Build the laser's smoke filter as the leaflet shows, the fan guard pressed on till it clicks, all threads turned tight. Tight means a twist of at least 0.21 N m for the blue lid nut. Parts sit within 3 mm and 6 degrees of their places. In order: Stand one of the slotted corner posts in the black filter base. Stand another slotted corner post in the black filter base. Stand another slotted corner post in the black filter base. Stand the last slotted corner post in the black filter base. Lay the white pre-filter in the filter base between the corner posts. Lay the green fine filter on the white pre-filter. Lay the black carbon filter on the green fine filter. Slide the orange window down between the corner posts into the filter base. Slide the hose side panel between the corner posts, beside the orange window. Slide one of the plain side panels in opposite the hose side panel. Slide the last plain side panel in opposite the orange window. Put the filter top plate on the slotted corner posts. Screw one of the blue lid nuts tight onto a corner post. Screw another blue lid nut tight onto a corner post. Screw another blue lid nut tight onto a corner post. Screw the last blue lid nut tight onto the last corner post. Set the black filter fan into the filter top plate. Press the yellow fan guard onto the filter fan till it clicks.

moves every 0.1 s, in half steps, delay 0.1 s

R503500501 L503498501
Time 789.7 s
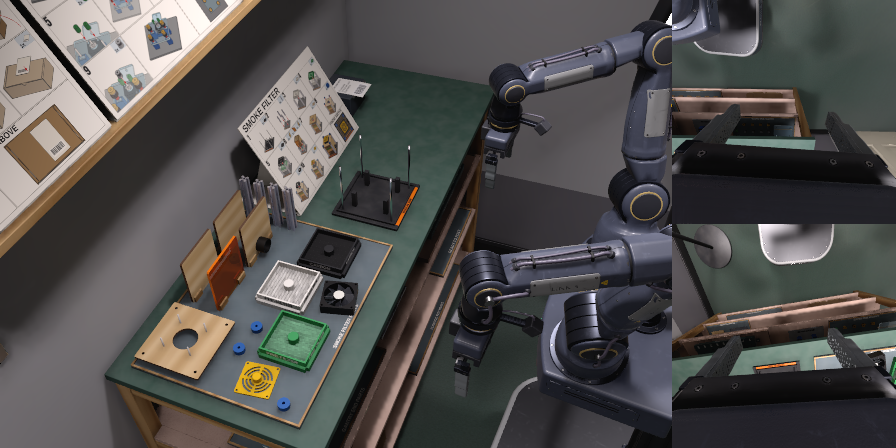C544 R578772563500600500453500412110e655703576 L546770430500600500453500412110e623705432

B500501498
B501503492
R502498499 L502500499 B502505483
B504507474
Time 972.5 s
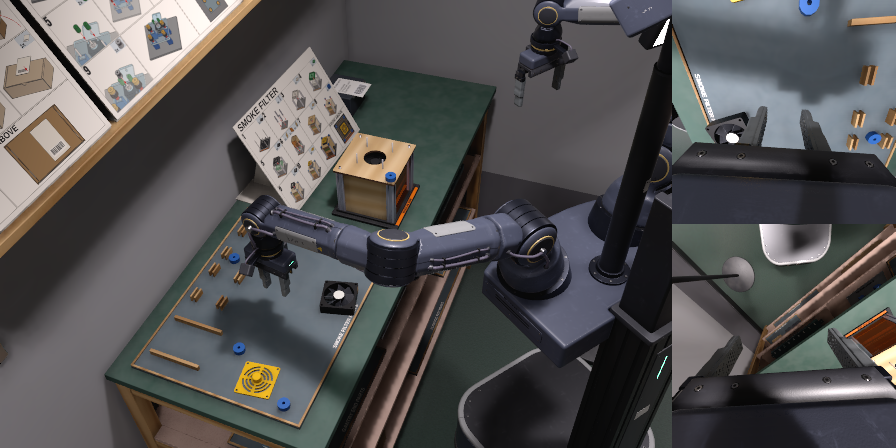C544 R609758616500600500414500449110e682690587 L445813513500600501412500547042e512745473

L452518444500464500500
L452518444498462501500
L451516442498462501500
L449516443499464503503
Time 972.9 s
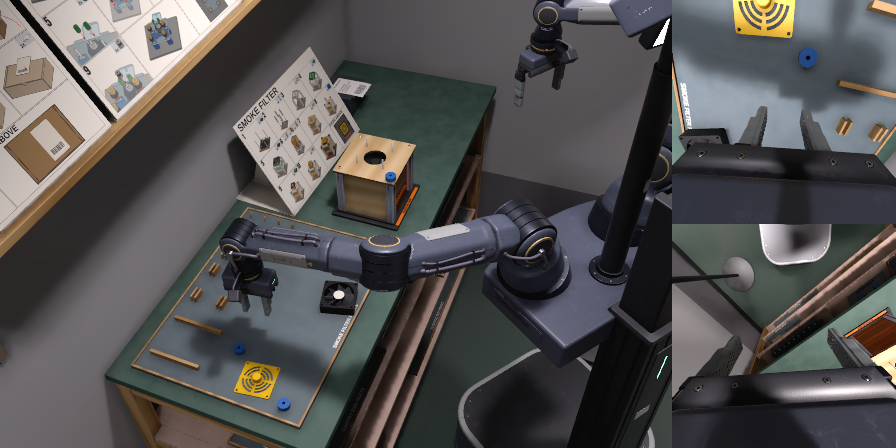C544 R609758616500600500414500449110e682690587 L434818501501600500402501521042e508751477

L453516446501466502500
L458520450500468500500
L472528465498476501500
L487532484498488501503
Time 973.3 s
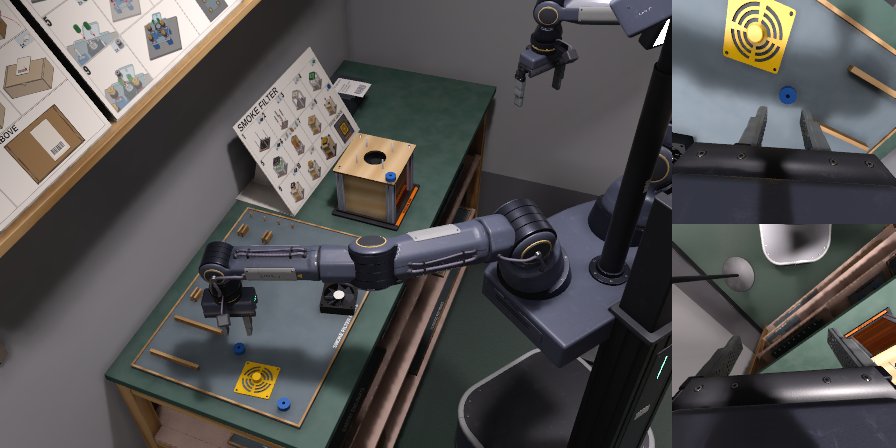C544 R609758616500600500414500449110e682690587 L425823492501600501400501499045e503760486

L496522493
hold
hold
hold
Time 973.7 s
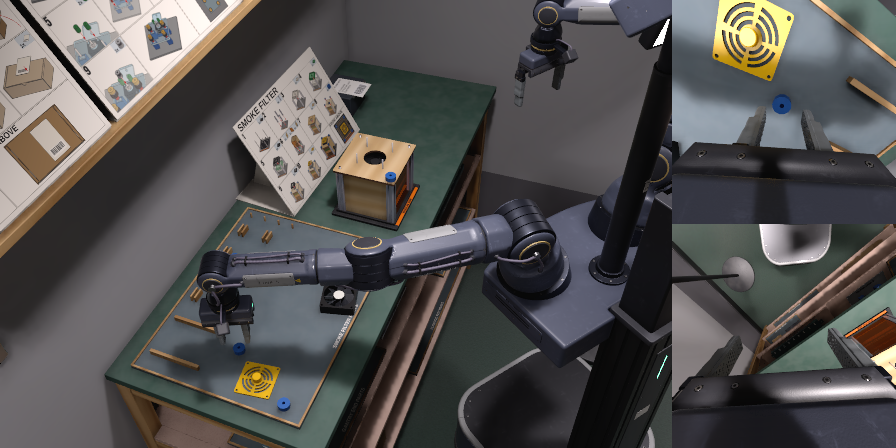C544 R609758616500600500414500449110e682690587 L424826491501600500400501498045e502762487

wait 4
L504496500
hold
L504498500
hold
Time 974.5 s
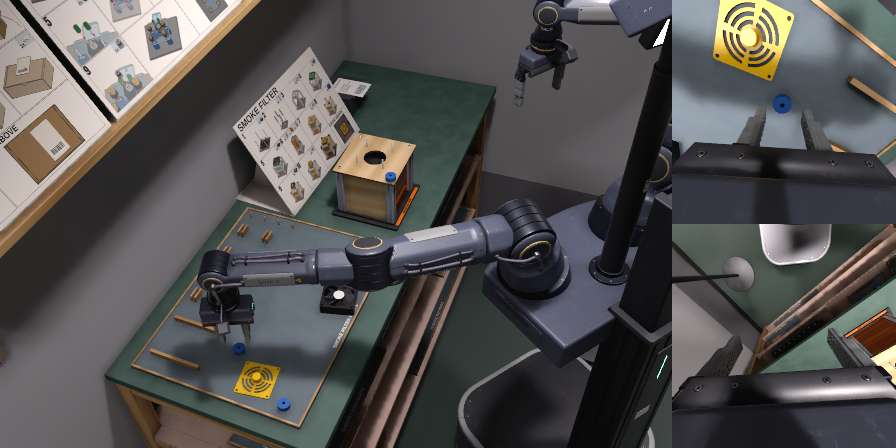C544 R609758616500600500414500449110e682690587 L424826491501600500400501498045e502762487

hold
L505516497501496502495
L507534496501492502500
L507542496500492500500
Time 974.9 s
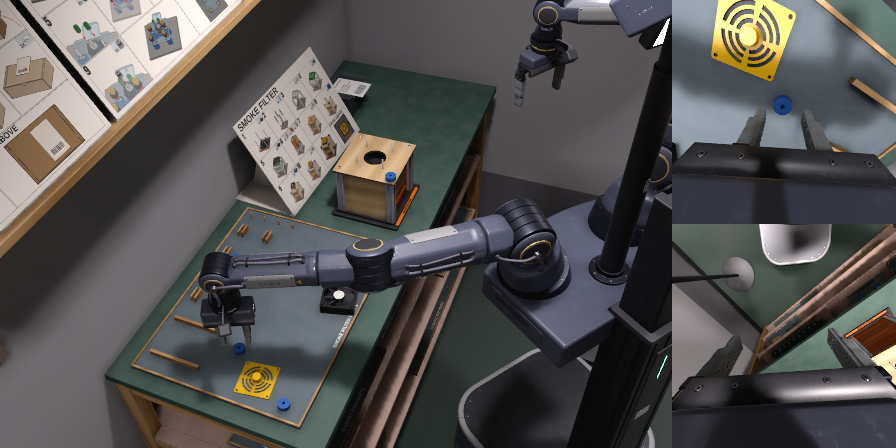C544 R609758616500600500414500449110e682690587 L425829491500600500400500495040e503763485

L504536500
L503522501
hold
hold
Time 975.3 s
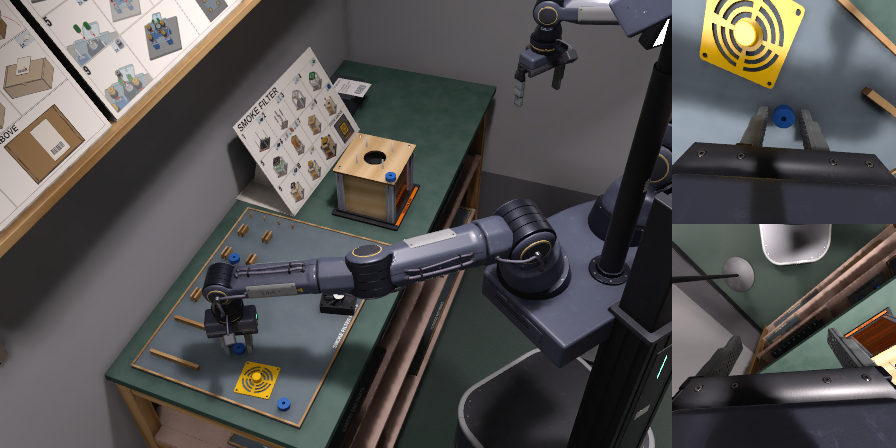C544 R609758616500600500414500449110e682690587 L425835491500600500400500493040e503766485

L504496500500500500460
hold
hold
hold
hold
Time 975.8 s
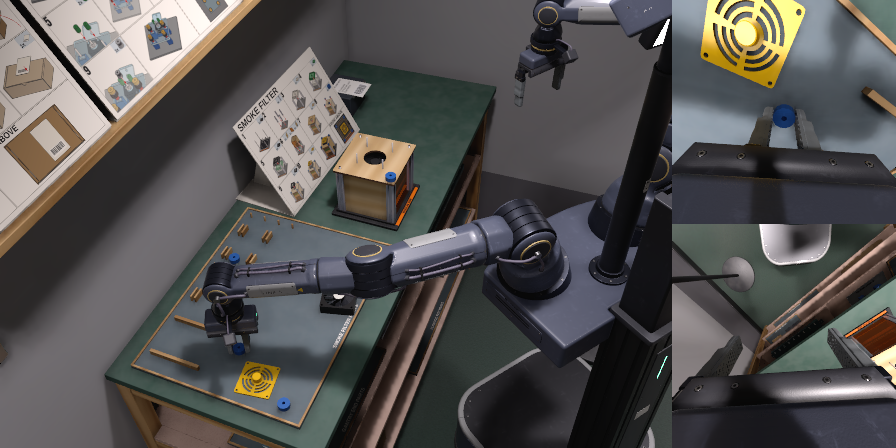C544 R609758616500600500414500449110e682690587 L425835491500600500400500493027e503766485

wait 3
L502474499e502496499
L504448503
L509422513500496500500
L518408529500492500500
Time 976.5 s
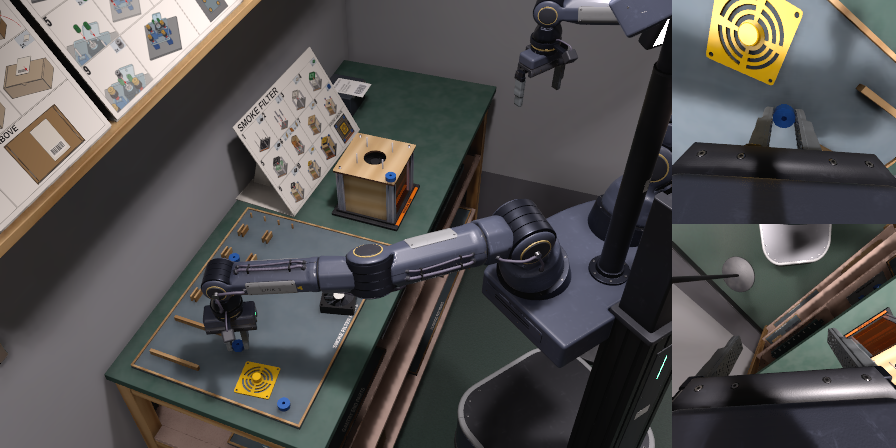C544 R609758616500600500414500449110e682690587 L425828491500600500400500493027e503761484

L532422556500486500500
L542444579500480500500e520444482
L550462594500476500500e516456487
L551472595502474499500e512464498
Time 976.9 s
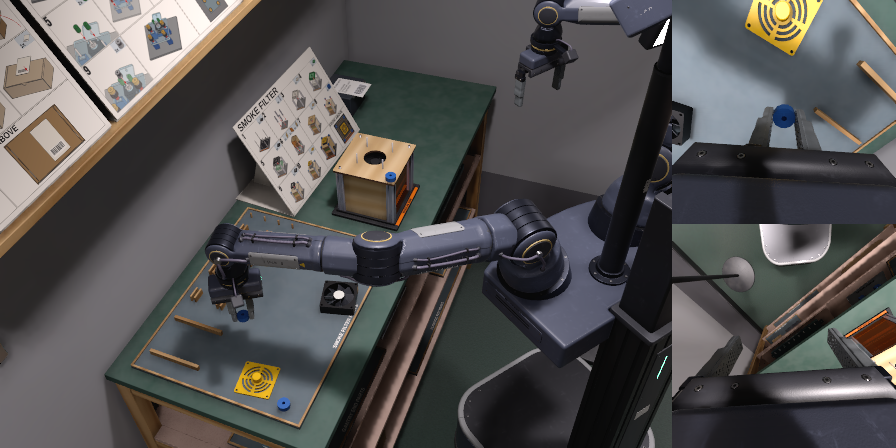C544 R610758616500600500414500449110e682690587 L432814504500600500402500481027e507749480

L550476598502474499500e507466510
L552478602502474499500e504470516
L551476600500474500500e501472522
L553476599500474500500e499474528
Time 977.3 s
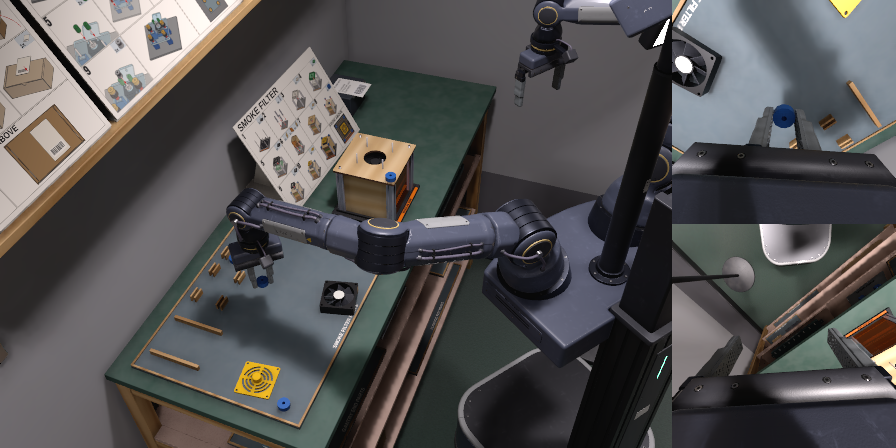C544 R609758616500600500414500449110e682690587 L443809525500600500407500463027e508742483

L552476597502474499500e497476533
L552478597502474499500e496480539
L550478598500474500500e493484542
L550476598500474500500e493484547
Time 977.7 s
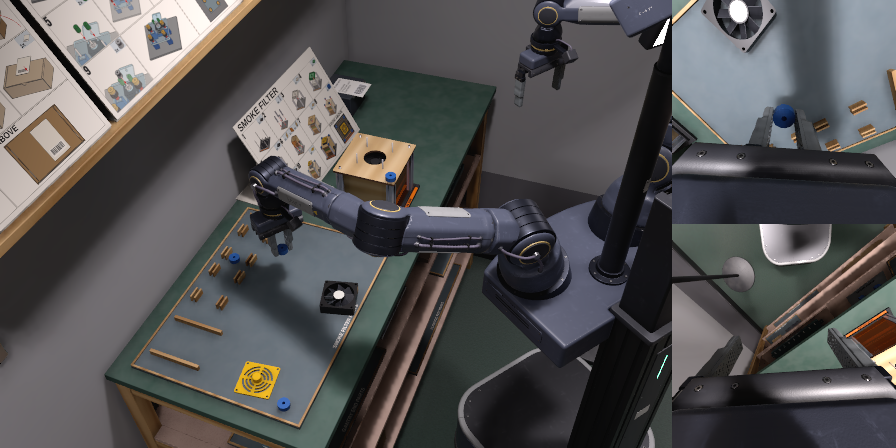C544 R609759616500600500414500449110e682690587 L453805545500600500416500446027e508737491

L552476602502474499500e493486551
L552478597502474499500e493490556
L552476597500474500500e494492560
L552476597500474500500e495494564
